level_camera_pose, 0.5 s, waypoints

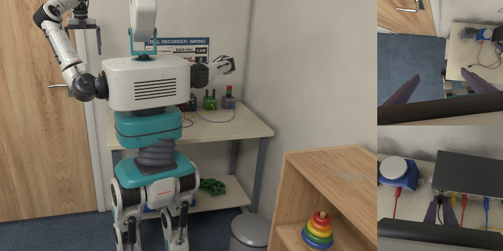R -96 655 1741, -10 90 43, 98 0 22, 16. L -512 279 1496, 0 100 0, 90 0 43, 128. Base. Camera 701, 1 41 91, 100 -2 0
R476664685490590543598500522016 L372570624500600500590500543128 B500500500

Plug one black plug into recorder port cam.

R475664689490589544598500522000
